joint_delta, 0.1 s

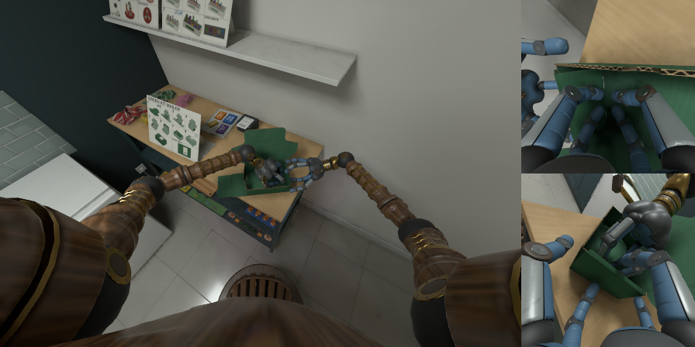R joints 55 46 -88 74 113 -72 -3, 656 -112 69, -11 89 -44, 99 12 0, 169, tips 0 -93 181, 47 0 179, 0 96 181, -39 0 179. L joints 40 51 -97 91 70 -54 10, 653 -50 28, 7 -58 -81, -77 48 -41, 27, tips 0 22 177, 25 0 179, -1 -24 179, -23 -1 178. Torso joints 505. Base. Head 5 55. Camera 108 5 859, 57 5 -82, 9 -100 0

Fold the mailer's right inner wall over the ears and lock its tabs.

R497501501498501498499510t500494500i501500500m502505500r500500500 L497497499493499504496514t500511505i500500500m501496502r496504502 B500500500
